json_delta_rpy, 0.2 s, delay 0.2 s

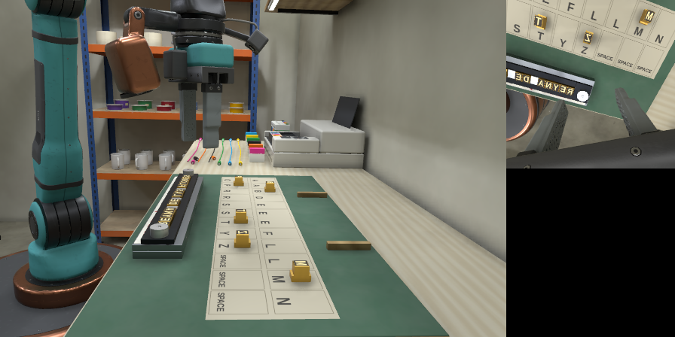R 599 -360 190, 0 0 -100, 71 -70 0, 60. Camera 777 -855 263, -19 96 -22, 98 20 3

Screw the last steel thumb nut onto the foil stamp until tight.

{"done": true}
